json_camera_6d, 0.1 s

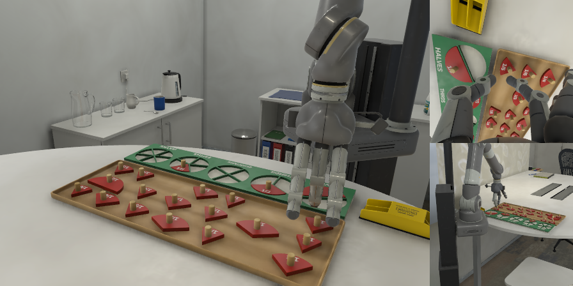R 192 91 682, -3 95 30, -31 27 -91, 21, tips 0 -23 176, 30 125 157, 0 21 179, -30 124 157. Base. Camera 393, 1 -94 -35
{"arm": {"position": [0.192, 0.091, 0.682], "rotation": [0.949, 0.124, -0.289, -0.313, 0.272, -0.910], "gripper": 0.021, "thumb": [0.000, -0.023, 0.176], "index": [0.030, 0.125, 0.157], "middle": [0.000, 0.021, 0.179], "ring": [-0.030, 0.124, 0.157]}, "base": [0.000, 0.000, 0.000]}

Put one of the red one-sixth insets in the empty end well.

{"arm": {"position": [0.172, 0.110, 0.634], "rotation": [0.905, 0.160, -0.393, -0.423, 0.248, -0.872], "gripper": 0.021, "thumb": [0.000, -0.022, 0.176], "index": [0.030, 0.125, 0.157], "middle": [0.000, 0.021, 0.179], "ring": [-0.030, 0.124, 0.158]}, "base": [0.000, 0.000, 0.000]}
